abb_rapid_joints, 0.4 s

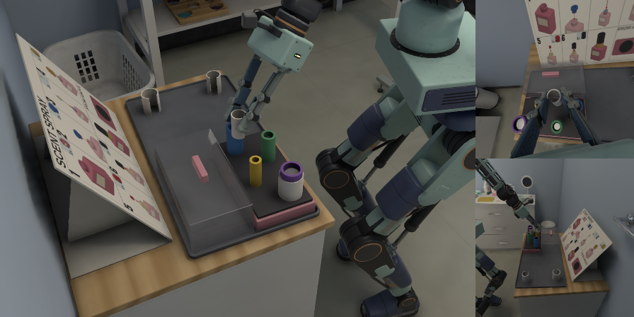R joints -42 10 -20 136 -68 -7 -116, 474 208 168, 53 30 -79, 49 -87 1, 28. Torso joints 332. Camera 560 975 803, -7 -72 -69, -99 13 -3
MoveAbsJ [-42.0,9.7,-20.0,136.0,-67.9,-7.3,-116.2], vmax, fine, tool0;
g_MoveTo 28.1;
Set_torso [331.7];

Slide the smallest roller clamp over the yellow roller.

MoveAbsJ [-45.2,11.7,-18.9,136.1,-65.5,-11.1,-121.7], vmax, fine, tool0;
g_MoveTo 24.8;
